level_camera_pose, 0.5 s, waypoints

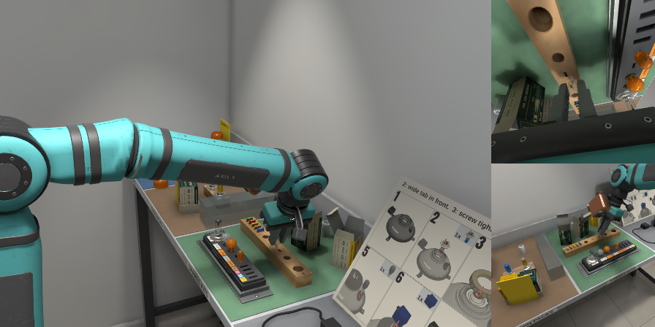R 85 569 983, -18 90 40, -92 0 -40, 14. Camera 636, 1 36 93, 100 -2 0
R521642496482590540408500460014

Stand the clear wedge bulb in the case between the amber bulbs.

R498641488483590540408500460012
